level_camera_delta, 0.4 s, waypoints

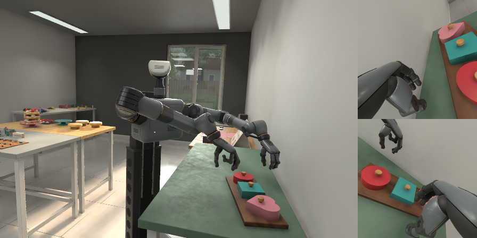R 228 325 928, -2 100 1, 96 2 -29, 56, tips 17 10 123, 27 83 124, 6 83 125, -13 41 67. L 500 369 1088, 1 100 0, -40 1 92, 32, tips 17 -22 123, 26 -71 124, 6 -71 125, -13 -40 66. Base. Camera 481, 1 13 99, 100 -5 0

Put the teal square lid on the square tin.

R499500499500500500499t500500500i500500500m500500500r500500499 L499500499500500500499t500500500i500500500m500501500r500500500 B500500500
